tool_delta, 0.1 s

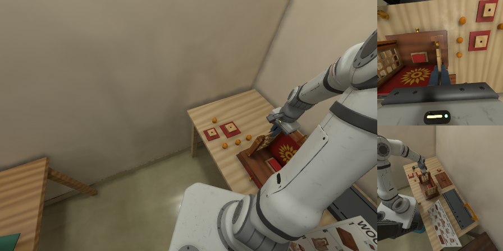R 392 578 378, 0 100 0, -40 0 92, 5. Base. Camera 819, 0 81 59, 100 0 0

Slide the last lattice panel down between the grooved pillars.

R501500517500500500495 B500500500
